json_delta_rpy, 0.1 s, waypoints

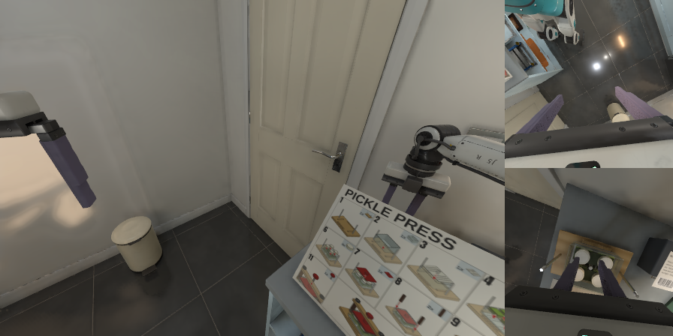R 576 -425 116, 0 0 -100, -63 -77 0, 47. L 361 356 331, 0 0 -100, -29 96 0, 128. Base. Camera 160 3 525, 86 3 -51, 3 -100 0

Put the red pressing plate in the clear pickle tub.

{"right": {"rotation": {"roll": -0.3, "pitch": 0.1, "yaw": -0.2}}, "left": {"position": {"x": 0.0, "y": 0.2, "z": -0.1}, "rotation": {"roll": 0.1, "pitch": 0.3, "yaw": -0.6}}, "base": {"forward": 0.0, "left": 0.0, "turn_left": -5.9}}
